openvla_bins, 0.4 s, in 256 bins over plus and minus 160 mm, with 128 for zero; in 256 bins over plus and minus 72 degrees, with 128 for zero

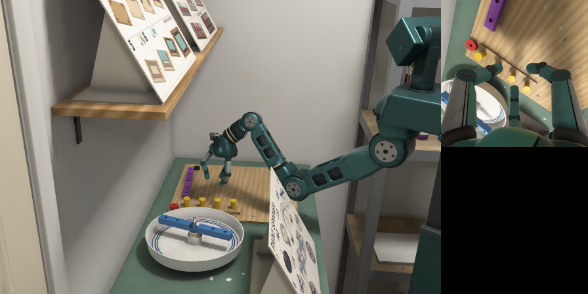R -12 108 1685, -21 90 38, 98 20 6, 49, tips 0 -33 153, 29 17 153, -28 16 153. Base. Camera 869, 1 -92 -39

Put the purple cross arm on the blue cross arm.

78 134 161 128 128 128 85 128 128 128 128 128 128 128 128 128 128 128 128
